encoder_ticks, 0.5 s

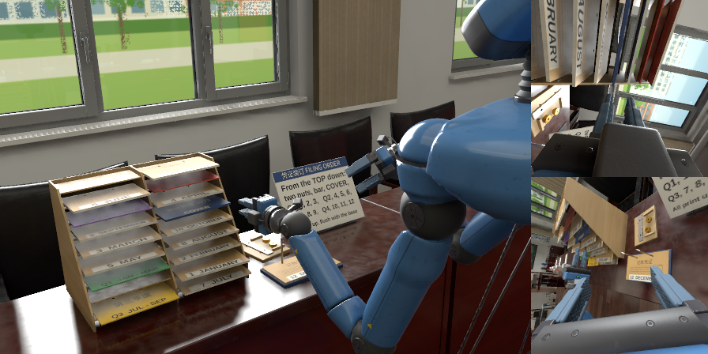R joints 4 32 121 50 -105 -150, 589 -87 1031, 49 70 -51, 25 -68 -69, 94. L joints 2 15 117 0 -44 91, 693 236 995, 100 4 -4, 4 1 100, 20. Torso joints 501. Base. Camera -483 953 1509, 79 -53 -30, -57 -82 -3
2094,2417,3426,2615,850,344,94,2068,2215,3375,2042,1549,3080,20,501,0,0,2048

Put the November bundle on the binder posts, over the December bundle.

2094,2417,3426,2615,850,344,94,2168,2395,3252,2188,1505,2978,20,501,0,0,2048
